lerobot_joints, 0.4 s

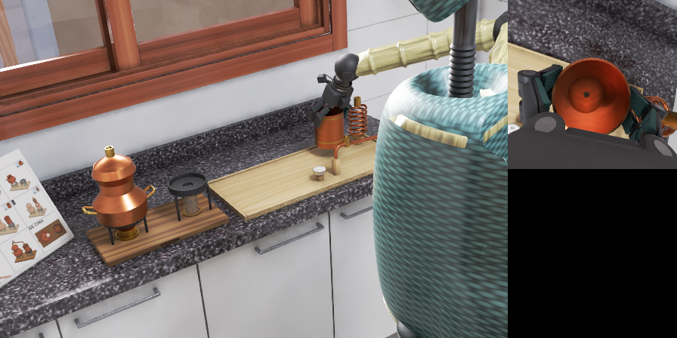R joints 120 74 48 104 70 55 53, 775 -577 1070, 49 -14 -86, -28 -96 0, 99. Torso joints 779. Base. Camera -417 1027 1896, 62 -64 -45, -74 -66 -9
{"j1.pos": 119.5, "j2.pos": 74.2, "j3.pos": 48.4, "j4.pos": 103.7, "j5.pos": 69.8, "j6.pos": 54.8, "j7.pos": 52.8, "grip.pos": 89, "t1.pos": 778.8, "forward.pos": 0.0, "left.pos": 0.0, "turn_left.pos": 0.0}

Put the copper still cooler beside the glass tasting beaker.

{"j1.pos": 120.9, "j2.pos": 69.3, "j3.pos": 51.6, "j4.pos": 106.7, "j5.pos": 71.1, "j6.pos": 60.3, "j7.pos": 58.6, "grip.pos": 80, "t1.pos": 778.3, "forward.pos": 0.0, "left.pos": 0.0, "turn_left.pos": 0.0}
